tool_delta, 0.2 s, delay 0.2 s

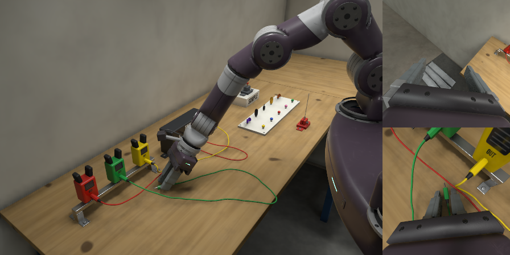R -93 603 732, -55 82 -17, -30 -1 95, 24. L 29 390 159, -85 53 1, 1 0 100, 94. Base. Camera 622, -1 49 87, 100 2 0

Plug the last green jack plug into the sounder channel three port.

R500499501500500500476 L500500500500500500500
